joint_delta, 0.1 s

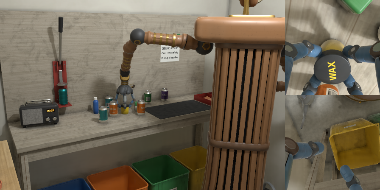R joints 51 48 -107 114 46 -94 -3, 505 -97 -4, 0 0 -100, 34 94 0, 50, tips 0 -35 179, 146 0 158, 0 35 179, -146 0 157. L joints 103 100 -136 91 104 -44 82, 266 835 62, 0 0 -100, 26 -97 0, 58, tips 0 39 178, 39 0 179, 1 -39 179, -38 0 179. Torso joints 514. Base. Camera -1853 352 739, 95 15 -26, 16 -99 1

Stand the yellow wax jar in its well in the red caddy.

R500500500500500500500499t500500500i500500500m500500500r500500500 L500501501501501499500485t500485494i478500491m500521491r523500490 B500500500
